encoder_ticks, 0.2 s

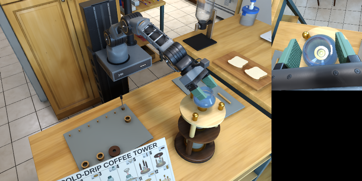R joints 0 47 47 27 35 147, 798 49 1245, 78 26 -57, 32 -95 -1, 69. Torso joints 592. Base. Camera 1201 -455 1837, -65 32 -69, 50 86 -7
2049,2584,2586,2360,2448,3715,69,592,0,0,2048

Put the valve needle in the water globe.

2049,2583,2553,2340,2478,3740,69,592,0,0,2048
